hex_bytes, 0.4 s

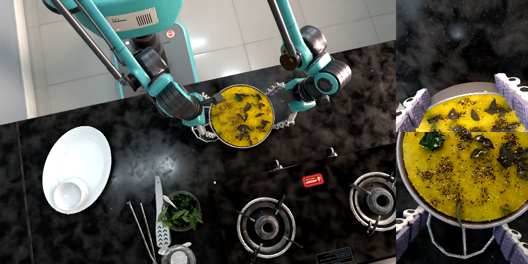R 30 913 209, 37 93 3, 8 0 -100, 94. L 231 914 237, -35 93 -7, 20 0 -98, 93. Camera 1863, -1 98 18, 100 1 0

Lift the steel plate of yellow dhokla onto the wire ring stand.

48F8337238008008013CE4F47D79C48008008013C2
